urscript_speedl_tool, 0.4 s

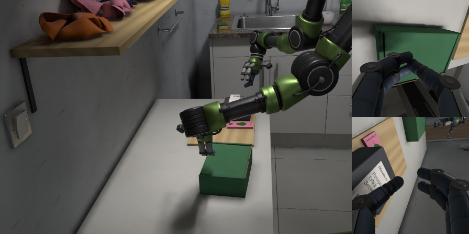R 263 647 1810, -46 35 -82, -17 -94 -30, 20, tips 0 -19 146, 12 19 147, -12 18 147. L 58 666 1232, 12 90 41, 21 -43 88, 0, tips 0 4 144, 12 -5 146, -12 -5 146. Base. Camera 822, -3 40 91, 100 8 0

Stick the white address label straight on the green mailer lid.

speedl(in_tool([-0.004, -0.010, -0.011, -0.01, 0.00, 0.00]), a=5) # right
rq_move(214) # right
set_thumb([0.000, 0.000, 0.000]) # right
set_index([0.000, 0.000, 0.000]) # right
set_middle([0.000, 0.000, 0.000]) # right
speedl(in_tool([0.000, 0.014, 0.002, 0.01, 0.00, 0.00]), a=5) # left
rq_move(255) # left
set_thumb([0.000, 0.000, 0.000]) # left
set_index([0.000, 0.000, 0.000]) # left
set_middle([0.000, 0.000, 0.000]) # left
set_base([-0.079, -0.217, 0.136])
